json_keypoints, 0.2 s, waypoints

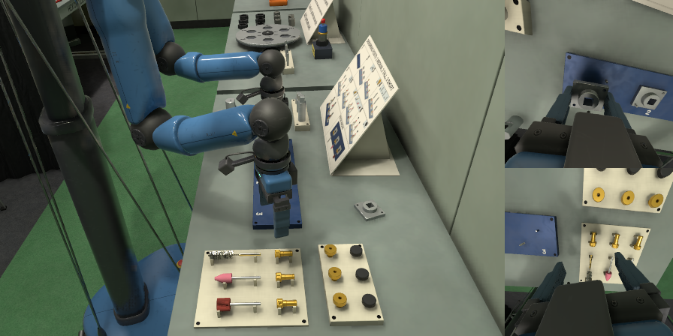R 309 -455 131, 0 0 -100, 0 -100 0, 94. L 432 -38 68, 0 1 -100, -24 -97 -1, 60. Base. Camera 131 -1085 707, 18 80 -57, 97 -25 -5
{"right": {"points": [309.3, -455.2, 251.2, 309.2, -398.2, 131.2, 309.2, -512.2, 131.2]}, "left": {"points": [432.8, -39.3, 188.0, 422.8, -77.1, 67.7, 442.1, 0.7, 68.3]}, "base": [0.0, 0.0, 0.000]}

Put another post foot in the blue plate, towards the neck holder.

{"right": {"points": [309.2, -455.0, 251.3, 309.2, -398.0, 131.3, 309.2, -512.0, 131.3]}, "left": {"points": [431.5, -48.0, 178.7, 421.8, -82.3, 58.8, 439.9, -14.2, 58.6]}}
